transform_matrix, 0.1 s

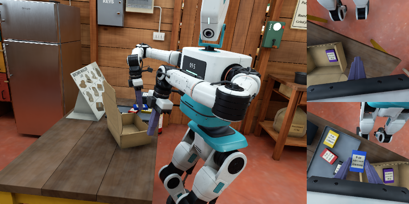R 324 -212 107, -18 2 -98, 13 99 -1, 51. L 381 121 120, 15 -9 -99, -10 99 -10, 0. Base. Camera 681 859 541, -36 -87 -34, -93 35 8
right matrix: -0.975 0.132 -0.180 0.324 0.131 0.991 0.018 -0.212 0.181 -0.006 -0.983 0.107; gripper: 0.051
left matrix: -0.983 -0.103 0.149 0.381 -0.117 0.989 -0.087 0.121 -0.138 -0.103 -0.985 0.120; gripper: 0.000
base: 0.000 0.000 0.000

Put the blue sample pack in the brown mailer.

right matrix: -0.985 -0.021 -0.171 0.369 -0.021 1.000 -0.003 -0.173 0.171 0.001 -0.985 0.110; gripper: 0.041
left matrix: -0.984 -0.103 0.149 0.380 -0.117 0.989 -0.089 0.121 -0.138 -0.105 -0.985 0.121
